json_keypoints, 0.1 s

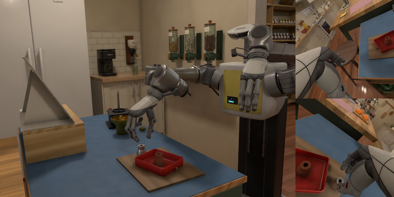R 782 -7 86, 0 0 -100, 97 -26 0, 33, tips 15 26 134, 26 75 135, 7 75 135, -11 44 71. L 559 273 211, 0 0 -100, -94 -35 0, 104, tips 9 10 133, 25 -112 135, 6 -113 135, -11 -113 131. Base. Camera 1326 688 390, -63 -76 -18, -77 64 -4
{"right": {"points": [781.7, -7.1, 206.5, 756.6, 0.3, 86.4, 807.4, -13.3, 86.5], "thumb": [14.6, 26.3, 134.0], "index": [25.8, 75.3, 135.3], "middle": [7.0, 74.9, 134.8], "ring": [-11.0, 43.6, 70.8]}, "left": {"points": [559.6, 273.3, 331.4, 501.5, 251.4, 211.5, 617.3, 294.8, 211.3], "thumb": [8.8, 9.9, 133.1], "index": [24.9, -112.4, 134.9], "middle": [6.5, -112.6, 135.3], "ring": [-11.3, -113.2, 131.3]}, "base": [0.0, 0.0, 0.000]}

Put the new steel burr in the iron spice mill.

{"right": {"points": [781.2, -15.2, 204.5, 755.8, -8.1, 84.5, 806.1, -23.4, 84.4], "thumb": [14.7, 26.4, 134.5], "index": [25.8, 75.3, 136.0], "middle": [7.0, 74.7, 134.8], "ring": [-11.0, 43.6, 70.3]}, "left": {"points": [559.8, 273.3, 331.1, 501.6, 251.6, 211.3, 617.5, 295.0, 211.0]}}
